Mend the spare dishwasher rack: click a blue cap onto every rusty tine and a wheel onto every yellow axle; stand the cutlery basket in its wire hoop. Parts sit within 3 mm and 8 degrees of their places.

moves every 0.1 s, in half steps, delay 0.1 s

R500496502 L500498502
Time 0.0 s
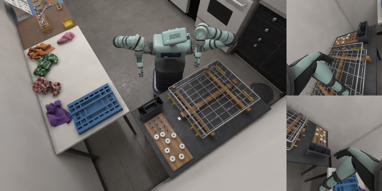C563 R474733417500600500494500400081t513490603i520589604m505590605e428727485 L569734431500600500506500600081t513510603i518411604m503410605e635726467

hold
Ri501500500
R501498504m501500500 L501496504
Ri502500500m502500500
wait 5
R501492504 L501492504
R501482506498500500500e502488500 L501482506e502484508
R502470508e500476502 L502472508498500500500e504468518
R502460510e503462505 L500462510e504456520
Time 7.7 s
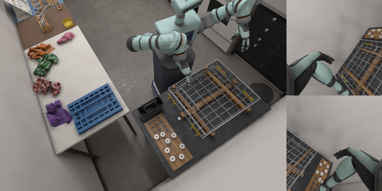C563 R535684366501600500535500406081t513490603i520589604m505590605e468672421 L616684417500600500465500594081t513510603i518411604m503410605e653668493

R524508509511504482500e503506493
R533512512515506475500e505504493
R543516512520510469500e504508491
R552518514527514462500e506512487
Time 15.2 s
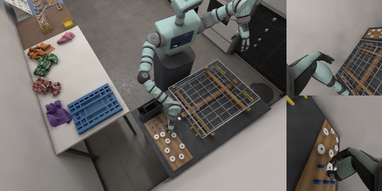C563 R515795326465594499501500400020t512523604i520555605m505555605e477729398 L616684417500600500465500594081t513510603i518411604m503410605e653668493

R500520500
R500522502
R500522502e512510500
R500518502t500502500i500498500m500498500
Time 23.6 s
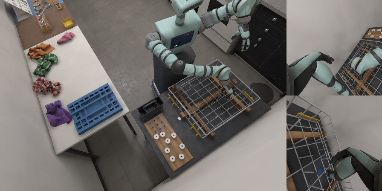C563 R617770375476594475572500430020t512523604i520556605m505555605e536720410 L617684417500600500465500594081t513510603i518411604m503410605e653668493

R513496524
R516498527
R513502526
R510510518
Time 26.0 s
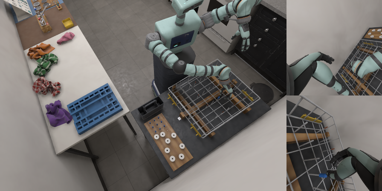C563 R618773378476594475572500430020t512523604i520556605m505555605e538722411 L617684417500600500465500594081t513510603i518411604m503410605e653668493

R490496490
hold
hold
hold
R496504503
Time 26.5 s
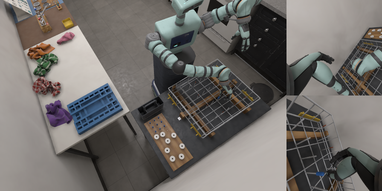C563 R617773376476594475572500430020t512523604i520556605m505555605e537722410 L617684417500600500465500594081t513510603i518411604m503410605e653668493

R496510501
R496514501
R496514501
R496514503t501500501
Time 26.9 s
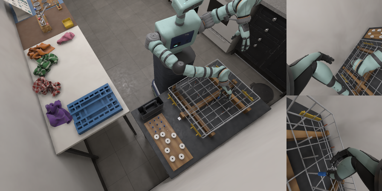C563 R617775376476594475572500430020t512523604i520556605m505555605e537723410 L617684417500600500465500594081t513510603i518411604m503410605e653668493

R496518501t502499501
R495522497e502508502
R495524495t506497502
Rt507496502
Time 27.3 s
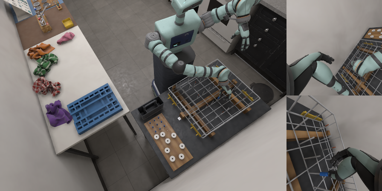C563 R617776377476594475572500430017t508526603i520556605m505555605e538724411 L617684418500600500465500594081t513510603i518411604m503410605e653668493

Rt509495502
Rt510494503
Rt511494503
R495518493t512494503
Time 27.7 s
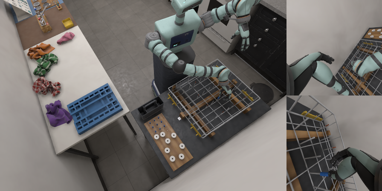C563 R617776377476594475572500430017t508526603i520556605m505555605e538723411 L617684418500600500465500594081t513510603i518411604m503410605e653668492

R493500493t513493503
R488476492t514493502
R469450490500502498500t511493501
R443430489498506498500t499499499
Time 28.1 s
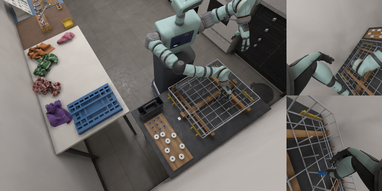C563 R617774375476594476572501430022t518521606i520556605m505555605e537722410 L617685417500600500465500594081t513510603i518411604m503410605e653668492

R416438486498510498500t493503499
R398454480500512500500t492504499e413466464
R393470474502512500500e410472469
R392480470502512502500e407480476
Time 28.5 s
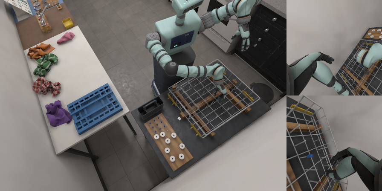C563 R601762371475594476567499426021t515522605i520556605m505555605e521714402 L617684418500600500465500594081t513510603i518411604m503410605e653668493

R392490469500514502500t499501500e409488481
R390494471500514502500e408490488
R389496473500514502500e409492494
R389494473500514502500e410494500
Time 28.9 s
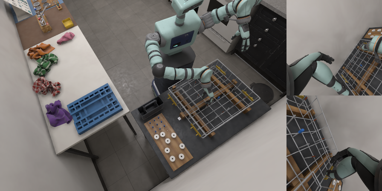C563 R578760365473594479560499420020t513523605i520556605m505555605e501710398 L617684417500600500465500594081t513510603i518411604m503410605e653668493

R389494473502512500500e411494505
R390496471502512500500
R392498470500514502500
R397496474500514502500
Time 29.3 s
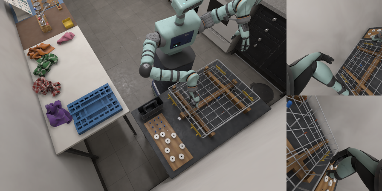C563 R553760358472594482553499415020t513523605i520556605m505555605e480708399 L616684417500600500465500594081t513510603i518411604m503410605e653668493

R414496478500512502500
R438496486500512502500
R468496494
hold
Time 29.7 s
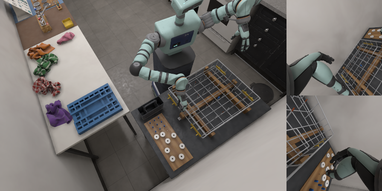C563 R535759353469594485544500410020t513523605i520556605m505555605e467708403 L616684417500600500465500594081t513510603i518411604m503410605e653668493

hold
R500498502
hold
hold
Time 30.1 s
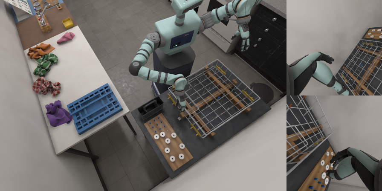C563 R534760353469594485543500410020t513523605i520556605m505555605e466708403 L617684417500600500465500594081t513510603i518411604m503410605e653668493

hold
R503496504
hold
R500498502
hold
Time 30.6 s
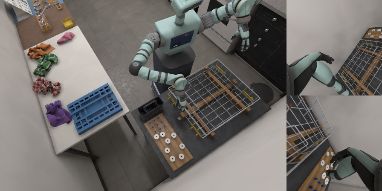C563 R534759353469594485543500410020t513523605i520556605m505555605e466708403 L616684417500600500465500594081t513510603i518411604m503410605e653668493

hold
B500504504
B500516514
B499532527
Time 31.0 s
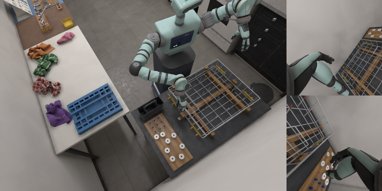C563 R535760353469594485544500410020t513523605i520556605m505555605e467708403 L617684418501600500464500593081t513510603i518411604m503410605e653668493

B498544538
B498551544
B498550543
B498542536
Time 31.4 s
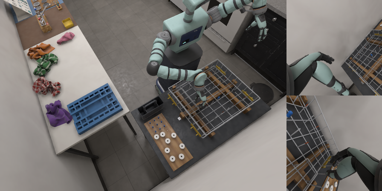C563 R573759362471594481555500416020t513523605i520556605m505555605e495708402 L648684436500600500453500588081t513510603i518411604m503410605e671669513

B499529525
L469492490 B499512511
hold
hold
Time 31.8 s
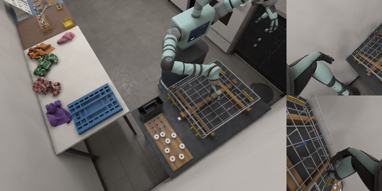C563 R591759369472594479559500420020t513523605i520556605m505555605e514708405 L661684447500600500448500586081t513510603i518411604m503410605e681668527

hold
hold
hold
hold
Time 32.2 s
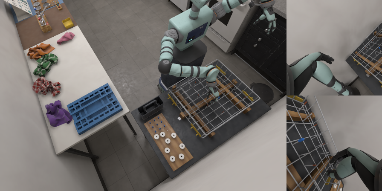C563 R589760367472594480559500420020t513523605i520556605m505555605e514708404 L659684445500600500448500586081t513510603i518411604m503410605e681668527

hold
hold
hold
R478496492500504500500
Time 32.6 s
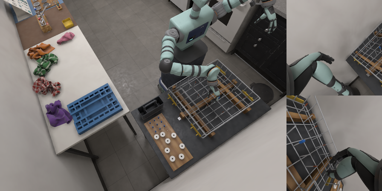C563 R590760368472594480559500420020t513523605i520556605m505555605e514708404 L659684446500600500448500586081t513510603i518411604m503410605e681668527

R458494486500508500500
R434494476500510500500
R415498470500512500500
R406508466500512500500
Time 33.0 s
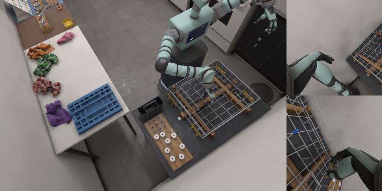C563 R579759363471594481554500416020t513523605i520556605m505555605e508708406 L660684446500600500448500586081t513510603i518411604m503410605e681668527

R405514462500510500500
R407522463500510500500
R409530465500512500500
R412534467498512500500
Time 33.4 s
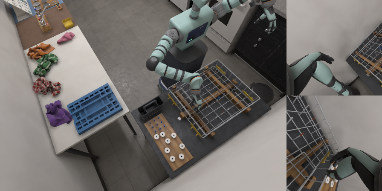C563 R558764355470594484547500412020t513523605i520556605m505555605e494709411 L659684446500600500448500586081t513510603i518411604m503410605e681668527

R414536468498510500500
R414538468500510500500
R414538466500512500500
R414538466500512500500e484502511
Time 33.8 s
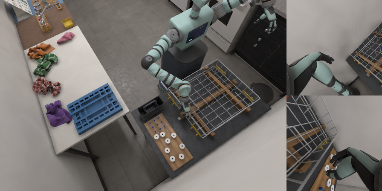C563 R539773347469594487540500408020t513523605i520556605m505555605e485711416 L659684446500600500448500586081t513510603i518411604m503410605e681668527

R414538468498510500500e487502509
R414538468498510500500e487514507
R416540470500510500500e491518504
R427542474500510500500
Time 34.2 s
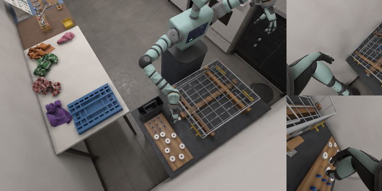C563 R520782339468594489532500405020t513523605i520556605m505555605e481713418 L659684446500600500448500586081t513510603i518411604m503410605e681668527

R443544479498508500500
R467544488
R489538498
R498522502
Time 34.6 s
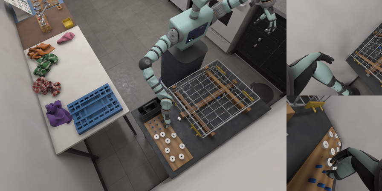C563 R509793335468594490528500404020t513523605i520556605m505555605e481717418 L659684446500600500448500586081t513510603i518411604m503410605e681668527

hold
hold
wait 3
R502494502
R505494503
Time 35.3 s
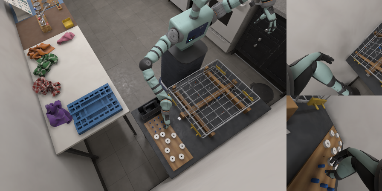C563 R509795335468594490528500404020t513523605i520556605m505555605e482719417 L659684446500600500448500586081t513510603i518411604m503410605e681668527

hold
hold
hold
R503502504
R505510503
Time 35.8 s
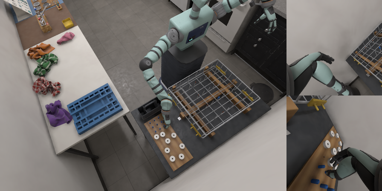C563 R510795335468594490528500404020t513523605i520556605m505555605e482718417 L659684446500600500448500586081t513510603i518411604m503410605e681668527

R505518503
R503520504
R503520504
R500516502t500503500i500498500m500497500
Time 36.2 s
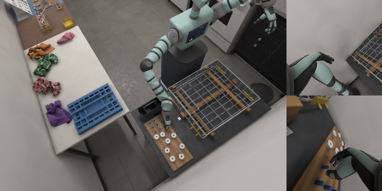C563 R510799335468594490528500404020t513523605i520556605m505555605e483721416 L659684446500600500448500586081t513510603i518411604m503410605e681668527

R500510502t500505500i500496500m500495500
R501504504t499505500
Rt499505500i500496500m500495500
Rt500505500i500496500m500495500
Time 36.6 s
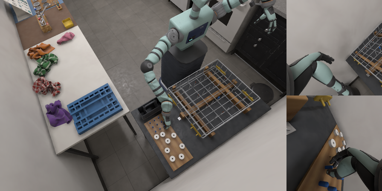C563 R510802335468594490528500404013t513527605i520553605m505551605e483722415 L659684446500600500448500586081t513510603i518411604m503410605e681668527

Rt500504500i500496500
Rt500502499i499500500m500499499
Rt500504499i499499500m500498499
Rt500504498
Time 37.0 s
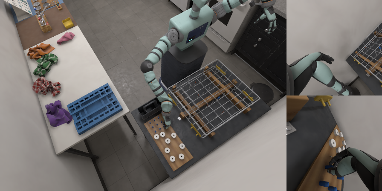C563 R510802335468594490528500404005t513531605i520549605m505548605e483722415 L659684446500600500448500586081t513510603i518411604m503410605e681668527

R500492502t500504499
R503472504i500498499
R507448505
R525430511500496500500m500498499
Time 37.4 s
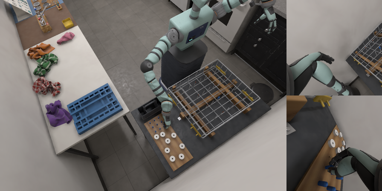C563 R511800335468594490528499404004t513532604i520549605m505548605e483721416 L659684446500600500448500586081t513510603i518411604m503410605e681668527

R548422517500490500500
R570424523500484500500
R585432528500482500500
R591436529500480500500e518478490
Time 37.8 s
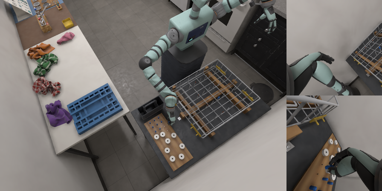C563 R520785338468594488535499406004t513532604i520549605m505547605e481715418 L659684446500600500448500586081t513510603i518411604m503410605e681668527

R591436527502480502500
R589436527502480500500
R589438529500480500500
R592438531500480500500
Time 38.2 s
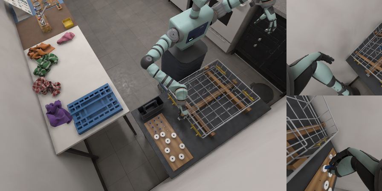C563 R540772343470594483549500413004t513532604i520549605m505547605e485711416 L659684446500600500448500586081t513510603i518411604m503410605e681668527

R594440530500480500500
R596448530500480500500
R600456531500480500500
R602466531500480500500e560494474
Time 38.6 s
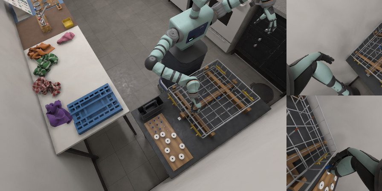C563 R563758350473594478563500422004t513532604i520549605m505547605e496708410 L659684446500600500448500586081t513510603i518411604m503410605e681668527

R602474533500480498500e564494475
R605484534500480498500e569500476
R605494534500480500500e573504477
R604502532500478500500
